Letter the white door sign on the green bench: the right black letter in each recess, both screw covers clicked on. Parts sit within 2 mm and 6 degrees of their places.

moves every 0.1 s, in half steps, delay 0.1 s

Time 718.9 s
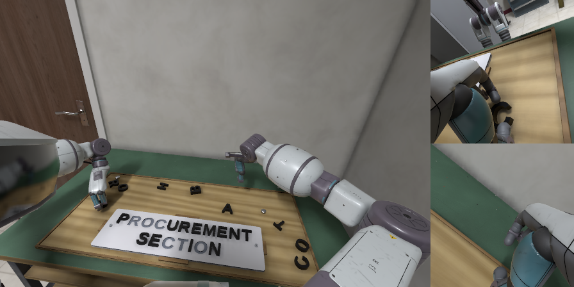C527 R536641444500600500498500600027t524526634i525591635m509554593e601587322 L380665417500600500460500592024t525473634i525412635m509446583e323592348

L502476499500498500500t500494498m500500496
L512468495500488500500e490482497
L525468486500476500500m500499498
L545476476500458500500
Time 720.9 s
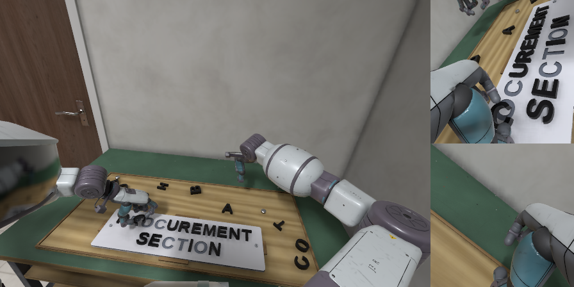C527 R536641444500600500498500600027t524526634i525591635m509554593e601587322 L435657386500600499422499437025t525473634i525412635m509445579e306581334

L566504465502438501500e563544556
L574506461502430501500e587550573
L579506458502426501500e615554586
L579510457502428501500e635560587
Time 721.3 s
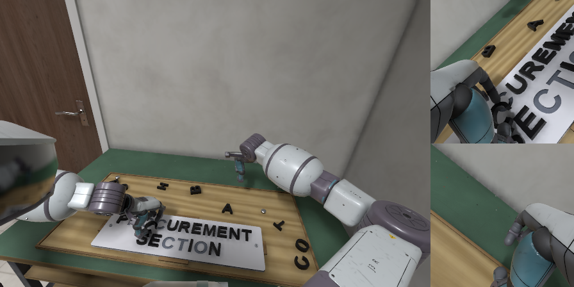C527 R536641444501600500498500600027t524526634i525591635m509554593e601587322 L451658377501600499465500406025t525473634i525412635m509445579e324593349

L574506461501432502500e644556578
L562508466499442504500e636552561
L545508474499458504500e603538539
L526512481501474502500e569528522
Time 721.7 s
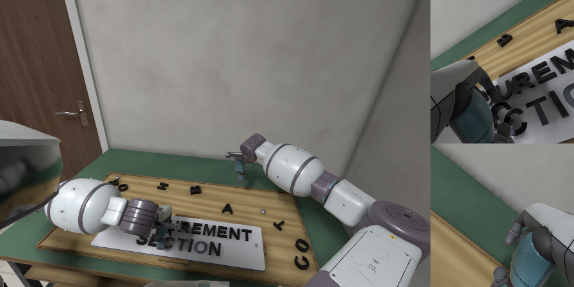C527 R536641444500600500498500600027t524526634i525591635m509554593e601587322 L463659371502600500503500400025t525473634i525412635m509445579e345601360

L510514493501488502500
L502518499
hold
L501504498
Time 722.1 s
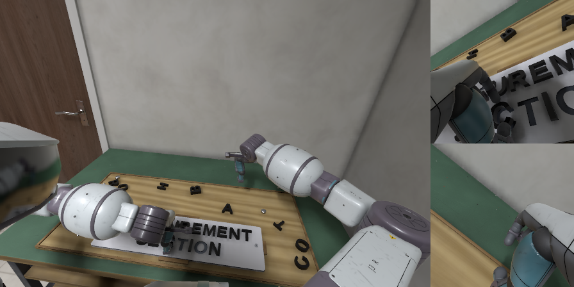C527 R536641444500600500498500600027t524526634i525591635m509554593e601587322 L465662370501600501511500401025t525473634i525412635m509445579e354606362

hold
hold
L500502500
L500504500500498500500
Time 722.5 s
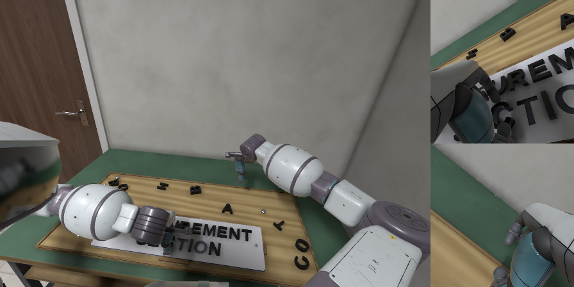C527 R536641444500600500498500600027t524526634i525591635m509554593e601587322 L465662370500600500511500401025t525473634i525412635m509445579e354606362

L500506500
L500510500
L500514500
L500514500
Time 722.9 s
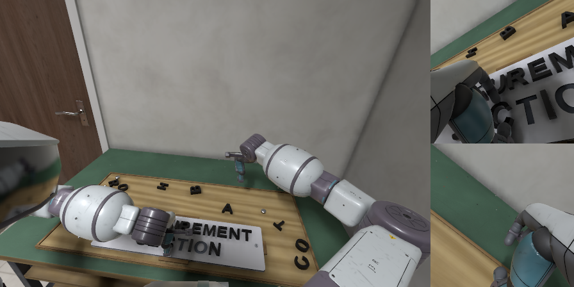C527 R536641444500600500498500600027t524526634i525591635m509554593e601587322 L465664370500600500512500401025t525473634i525412635m509445579e354607362

L500508500
L500504500
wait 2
R510504488500508500500t500499500i499501500 Lt500497499i501503499
R522512473500516500500 L500502500t500500501i500501500
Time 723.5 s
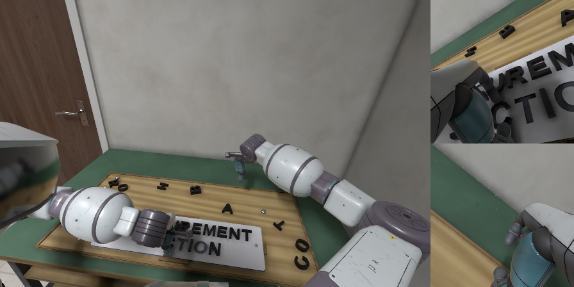C527 R536641444500600500498500600027t524526634i525591635m509554593e602587321 L465665370500600501512500401025t524473634i525411636m509445579e354608362

R544522450502528501500 L500500500t500501500i500499500
R562530431502538501500 L500496500
R572534419500546500500 L500486500t500502500i500498500
R573534415500548500500 L498476501t500502500i499497500m500501503e499482504
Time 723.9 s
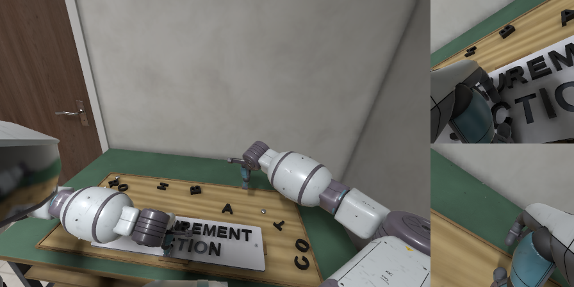C527 R546646432500600501521499598028t524525634i524592635m509554593e609588309 L465664370500600500512500401026t524474634i525411635m509445579e354608362

R573536415498548499500 L486472511m500500507e483474501
R572538417498548501500 L468474524i500499500m500501510
R572538417498548499500 L438480547498502499500m500501509
R572536417498546499500 L414484565500504500500m500500507e399462460
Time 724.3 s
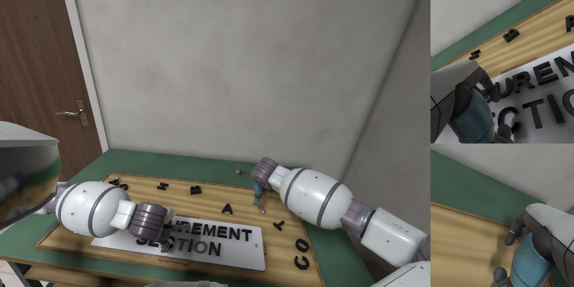C527 R561654415499600501554500584028t524525634i524592635m509554593e615587295 L461659373500600500512500401028t524476634i524408635m509446587e346603360

R567528422498544499500 L399480575500506500500e389454451
R560520430498540499500 L397472576e393456444
R546524449498530499500 L396470578500504500500e401460440
R530522469498518499500 L396468578500504500500m500500501e412460439
